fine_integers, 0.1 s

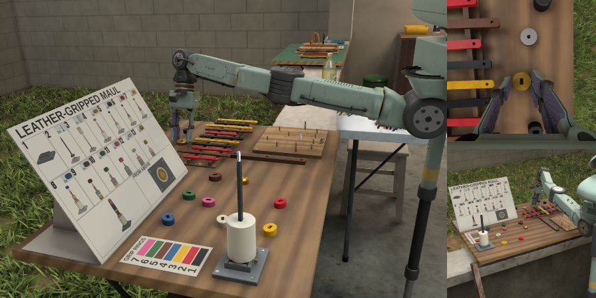R 874 -278 24, 11 27 -96, 93 -38 0, 36. Base. Camera 735 983 492, 0 -92 -38, -100 1 -4
87356,-27771,2439,-24537,-16495,-3556,3648,0,0,0

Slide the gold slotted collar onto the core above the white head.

87348,-27718,2891,-24544,-16502,-3539,3083,1,2,-4
